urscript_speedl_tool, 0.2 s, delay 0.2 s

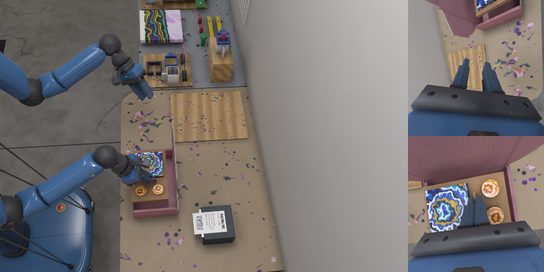R -111 1239 546, 53 85 6, 11 0 -99, 5. L -136 1139 837, 52 78 -34, -76 61 24, 30. Base. Camera 1372, 6 86 51, 100 -7 0

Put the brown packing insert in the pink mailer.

speedl(in_tool([0.000, 0.000, 0.000, 0.00, 0.00, 0.00]), a=5) # right
rq_move(255) # right
speedl(in_tool([0.001, -0.002, 0.001, 0.00, 0.00, 0.00]), a=5) # left
rq_move(174) # left
set_base([0.000, 0.000, 0.00])
